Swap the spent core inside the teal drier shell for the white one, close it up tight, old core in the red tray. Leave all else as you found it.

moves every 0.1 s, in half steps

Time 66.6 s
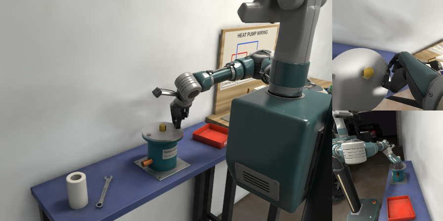C522 R511619506499600500487500599011t517529607i518565608m506544574r490541565l478539560e591559516

hold
hold
R500500498500500500500
Rt500504500i500496500
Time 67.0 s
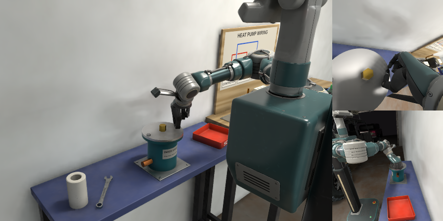C522 R512619506500600500489500599011t517529607i518565608m506544574r490541565l478539560e589559516

Rt500505500i500495500
Ri500495500
Ri501495500
Rt500502500i501495500
Rt500501500i500499500
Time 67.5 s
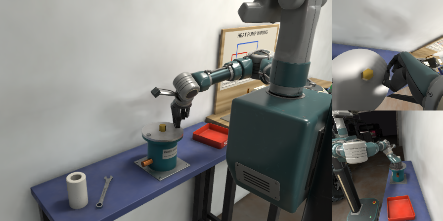C522 R511619506500600500489500599003t517534607i519559608m506544574r490541565l478539560e589559516

R501500496t500501498i500497498m500500499l501500499
Rt501504496i501494496m500500497r500500497l501500497
R501500496500492500500t501507495i502491495
R502498498500464500500t501506497m500500497r500500497l501500497
R502498498500430500500t501508497i502490495m500500497r500500497l501501497e575496499
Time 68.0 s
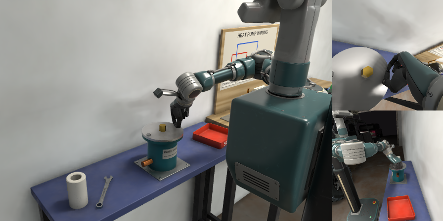C522 R512619506500600500474500597002t518534605i519558608m507544570r490541562l479539556e592560516

R502498498500400502500m500500497
R500500500500388502500m500500497r500500497l500500498
R500500500500390502500m500500497r500501497l500500498e595502484
R498500498500396502500
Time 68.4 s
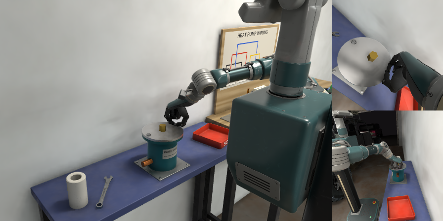C522 R511619507501600500416501555002t519535606i519558608m507544566r490541558l479540553e611560515

R498500498500404502500m500500497r500501498l500501498
R498500500500412502500e529498494
R498500500500418502500
R498500500500420502500m500501498r500501499l500501499
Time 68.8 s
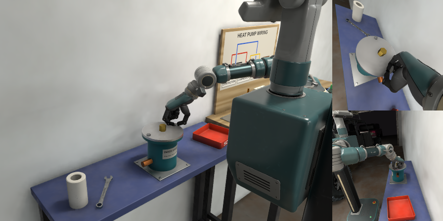C522 R511619506501600500400501497002t519535606i519558608m507544564r490542557l478541552e616559513

R498500500500420502500e485530506
R496500499500418502500
R496500499500408502500
R496500498500394500500
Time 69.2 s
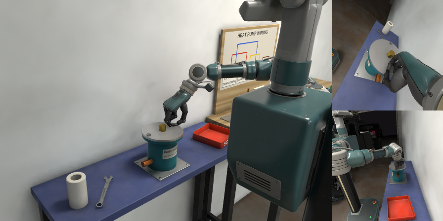C522 R510618506500600500419500441002t519534606i519558608m507545562r490542556l478541551e611564515

R497502496500384500500
R497502496498380500500e396516509
R499500494498378500500
R499500494498378500500
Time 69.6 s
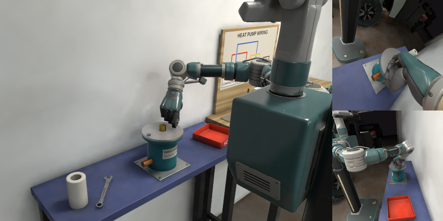C522 R510618506499600500488500401002t519534606i519558608m507545562r490542556l478541551e592568517

R499500494498406500500e414500493
R499500496500452498500
hold
hold
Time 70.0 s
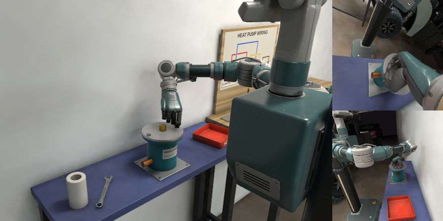C522 R510618505500600500519500402002t519534606i519558608m507545562r490542556l478541551e581567516

R500498498500502500500t499505498i501493496
R502498498500510500500t500502499i500498499
R502496498500536500500t500499500i500501500
R502496500500564498500t500498500
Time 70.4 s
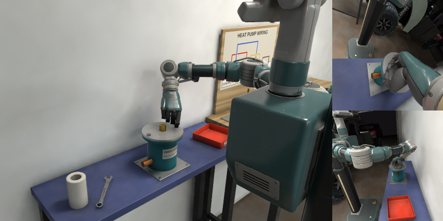C522 R510618506500600500504500400004t519534606i519559608m507545562r490542556l478541551e584568516

R502496500500592498500t500497500i500502500e582498504
R502496500502608500500t500497501i500503500
R500494500502618500500t500496500i499506500m500499502r500499502l500499501
R500496500500618500500t499498500m500499506l500499503e598486488
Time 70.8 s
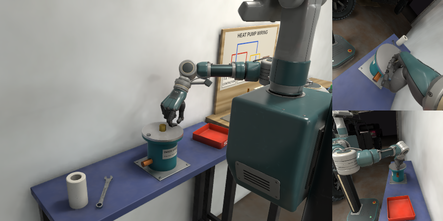C522 R511618506501600500435501424010t519529606i518564608m507544564r490542557l478541552e602567516

R500498498500608502500r500499506e580472486
R501498496502596502500m500500506r500499504l501499505
R501498496500588500500t499500500m500500506
R501498496500584500500r500500502l500500503e534474490
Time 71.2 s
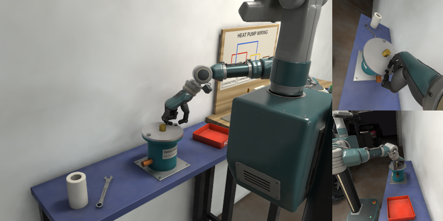C522 R511618506500600500402500480011t518529606i518566608m507544572r490540562l479539557e615562514

R502500496500582500500m500500503l500500502
R502498496500582500500r500500502l500500502
R502500496500584498500r500500502e488484502
R501502496500586498500r500500502
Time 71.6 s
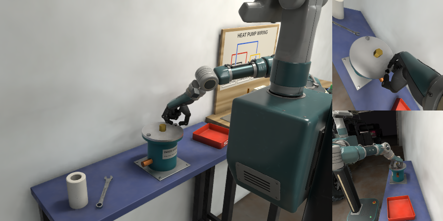C522 R512618506501600500407501536011t517529606i518566608m507544574r490541565l478539559e616558513

R498500498502592500500
R500502498502602500500e426492511
R500502498502612498500
R501504496500618498500
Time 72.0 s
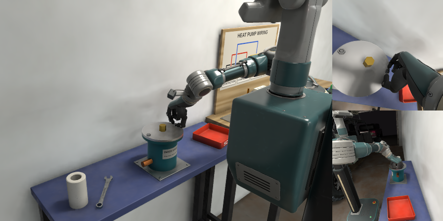C522 R512618506499600500453500588011t517529606i518566608m507544574r490541565l478540559e603556515

R499502496502600498500e397494503
R501500496502558498500
R502498496i499499500
hold
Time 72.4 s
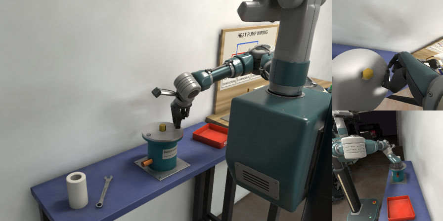C522 R512619506499600501487499599010t517529606i517565608m507544574r490541565l478540559e590555516

hold
Rt500502500i500498500
Rt500505500i501495500
Ri501495500
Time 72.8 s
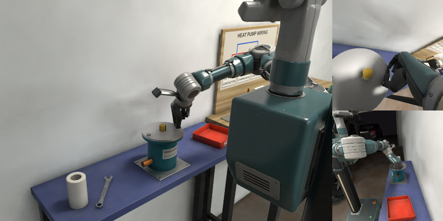C522 R512619506500600500487500599006t517532606i518562608m507544574r490541565l478540559e589555516

R500500498i501495500
Ri500495500
Rt500499500i500499499
Rt500501499i500497498m500500499
Rt501505497i501494496m500500497r500500497l501500498
R501500496500498500500t501507496i502492495
R501498496498472500500m500500497r500500497l501500497
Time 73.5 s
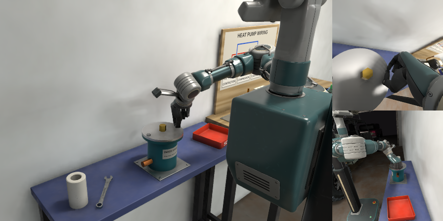C522 R512619506500600500487500599002t518534605i518558607m507544572r490541563l479540558e590555516

R502498498498440500500t501508497i502490496m500500497r500500497
R500498498500408500500m500500497l500500498
R500498498500392502500m500500497r500500497l500500498e608510492
R498500498500390502500t500508496m500500497l500500498
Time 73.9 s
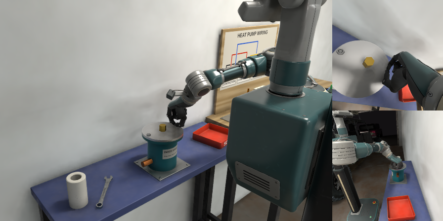C522 R512619507501600500437501578002t518534606i519558608m507544568r491540560l479540555e605556515

R498500498500398502500m500500497r499501497l500501498e574496485
R498500498500406502500
R498500498500414502500i501490494m500501497l500501498
R498500498500420502500r500501498
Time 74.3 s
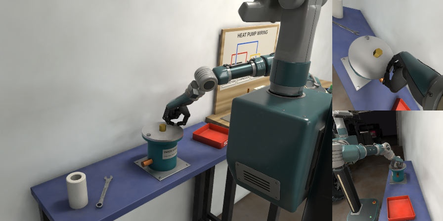C522 R511619507501600500403501523002t518534606i519558608m507544564r490541557l478541552e616556513

R498500500500422502500
R498500500500422502500
R498500500500420502500e479546509
R498500498500416502500e466558512
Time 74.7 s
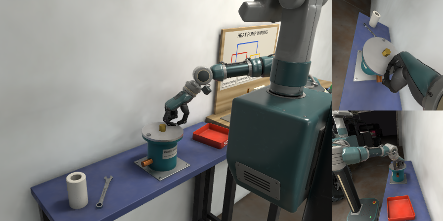C522 R511618506501600500405501469002t518534606i518558608m507545563r490542556l478541551e614560514

R498502498500404500500
R499502496500390500500
R497502496500382500500
R499502496498380500500e392512506
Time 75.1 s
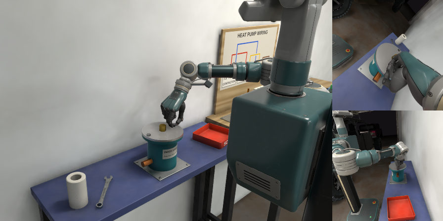C522 R510618506500600501449501414002t519534606i518558608m507545563r490542556l478541551e600568516

R499502494498378500500e387496500
R499500494498388500500
R499500496500428498500
R501500496500470498500
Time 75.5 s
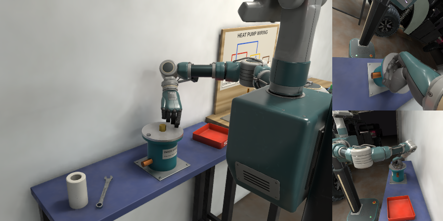C522 R510618505499600499517500401002t519534606i518558608m507545563r490542556l478541551e582568516

hold
hold
R500500498502504498500t499505497i501493496r500501500l500501500
R502498498502512498500t500502499i501498499l500501500
